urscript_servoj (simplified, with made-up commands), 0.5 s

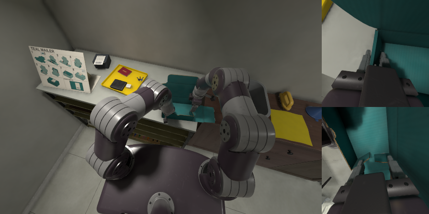R joints -6 34 44 69 3 31 -87, 490 -133 934, 3 3 -100, 100 1 3, 69. L joints -28 32 66 65 67 -28 -44, 491 64 884, 58 17 -80, 2 -98 -19, 30. Torso joints 811. Base. Head 9 59. Camera 3 12 1671, 51 8 -86, 15 -99 0
right: servoj([-0.1103, 0.6016, 0.7611, 1.2008, 0.0589, 0.5474, -1.5255])
right: rq_move(67)
left: servoj([-0.4933, 0.5598, 1.1553, 1.1410, 1.1648, -0.4816, -0.7763])
left: rq_move(173)
set_torso([0.811])
set_base([0.000, 0.000, 0.0000])
set_head([0.1518, 1.0282])

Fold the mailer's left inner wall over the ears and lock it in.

right: servoj([-0.1066, 0.6325, 0.7556, 1.1826, 0.0661, 0.5642, -1.5342])
right: rq_move(64)
left: servoj([-0.4939, 0.6377, 1.1609, 1.0745, 1.1462, -0.4930, -0.7580])
set_torso([0.808])
set_base([0.000, 0.000, -0.0003])
